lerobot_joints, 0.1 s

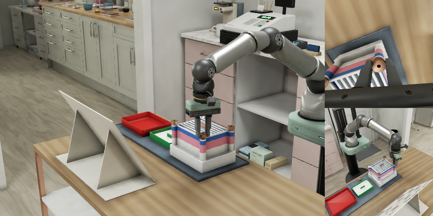R joints 2 51 14 53 -11 76 -65, 715 49 154, 0 0 -100, 96 -27 0, 24. Torso joints 467. Base. Camera 1656 1224 771, -52 -79 -33, -83 56 -2
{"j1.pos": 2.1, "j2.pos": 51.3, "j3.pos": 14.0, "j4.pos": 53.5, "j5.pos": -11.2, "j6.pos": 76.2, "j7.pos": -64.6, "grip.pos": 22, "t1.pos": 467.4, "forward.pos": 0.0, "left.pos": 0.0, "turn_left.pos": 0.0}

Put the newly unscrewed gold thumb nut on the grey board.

{"j1.pos": 4.5, "j2.pos": 51.9, "j3.pos": 19.4, "j4.pos": 53.5, "j5.pos": -15.6, "j6.pos": 76.6, "j7.pos": -91.0, "grip.pos": 0, "t1.pos": 467.4, "forward.pos": 0.0, "left.pos": 0.0, "turn_left.pos": 0.0}
